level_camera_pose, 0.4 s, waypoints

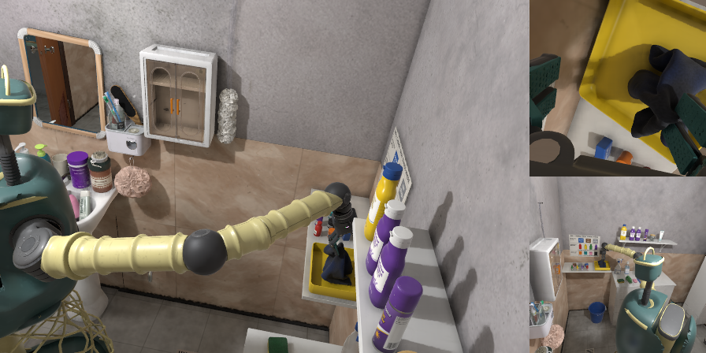R 415 960 1067, 44 90 0, -90 44 1, 112. Base. Camera 2110, 6 55 83, 99 -11 0
R604740517544590500410544501112 B500500500

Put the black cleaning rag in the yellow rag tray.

R600732517543590499410543501111
